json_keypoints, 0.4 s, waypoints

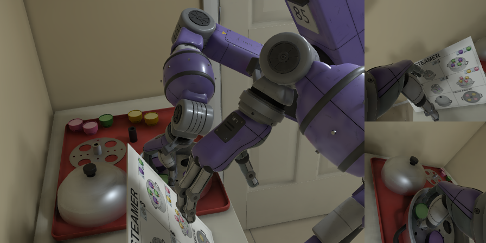R 506 -196 63, 0 0 -100, 42 -91 0, 46, tips 15 16 124, 24 77 125, 6 77 126, -10 42 56. L 520 143 275, 0 0 -100, -100 0 0, 96, tips 15 12 123, 21 -106 124, 4 -106 125, -13 -107 122. Base. Camera 738 577 693, -31 -80 -51, -91 40 -7
{"right": {"points": [506.0, -196.2, 182.5, 491.8, -166.0, 62.6, 519.9, -225.9, 62.5], "thumb": [14.7, 15.7, 124.4], "index": [24.1, 77.3, 125.5], "middle": [5.9, 76.5, 125.8], "ring": [-9.9, 42.1, 55.8]}, "left": {"points": [520.3, 143.2, 394.6, 462.3, 143.2, 274.6, 578.3, 143.2, 274.6], "thumb": [15.1, 12.0, 123.1], "index": [21.1, -106.1, 124.1], "middle": [4.0, -106.2, 125.3], "ring": [-12.5, -106.9, 121.5]}, "base": [0.0, 0.0, 0.000]}

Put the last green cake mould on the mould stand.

{"right": {"points": [511.1, -253.4, 226.7, 496.0, -222.1, 106.8, 526.1, -284.1, 106.6], "thumb": [14.8, 14.0, 124.4], "index": [24.1, 78.8, 125.5], "middle": [5.9, 79.4, 125.8], "ring": [-9.9, 40.6, 64.1]}, "left": {"points": [519.8, 143.1, 395.0, 461.7, 143.1, 275.0, 577.7, 143.1, 274.9], "index": [21.2, -107.0, 123.5]}, "base": [0.1, 0.0, 0.000]}
